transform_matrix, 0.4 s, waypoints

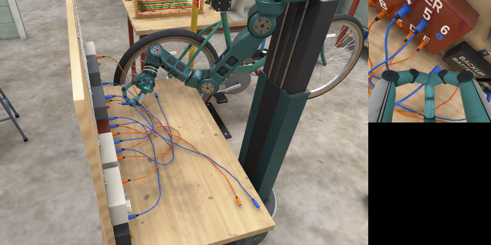R 561 -162 130, 65 -1 -76, 3 -100 3, 1, tips 0 -10 137, 5 3 135, -9 5 138. Base. Camera 796 858 938, -33 -67 -66, -91 41 5
matrix: 0.762 0.031 0.647 0.561 0.046 -0.999 -0.005 -0.162 0.646 0.034 -0.763 0.130; gripper: 0.001; thumb: 0.000 -0.010 0.137; index: 0.005 0.003 0.135; middle: -0.009 0.005 0.138
base: 0.000 0.000 0.000

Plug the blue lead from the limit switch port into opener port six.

matrix: 0.675 0.232 0.700 0.597 0.177 -0.972 0.151 -0.138 0.716 0.022 -0.698 0.135; gripper: 0.000; thumb: 0.000 -0.001 0.131; index: -0.002 -0.001 0.129; middle: 0.002 -0.002 0.129
